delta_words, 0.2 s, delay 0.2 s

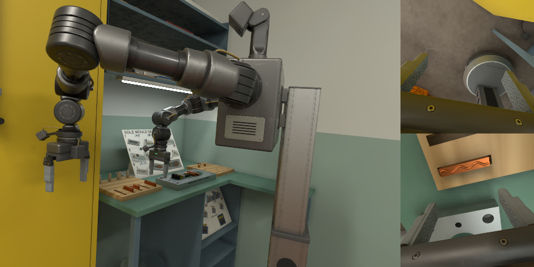R -192 338 1286, -2 100 -3, -81 0 59, 88. L -374 239 738, 0 100 0, 33 0 94, 110. Base. Camera 409, 1 9 100, 100 -8 0

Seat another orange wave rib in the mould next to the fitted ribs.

R left 31 down 7 near 32 tipaway 1 tipright 1 L right 0 B500500500
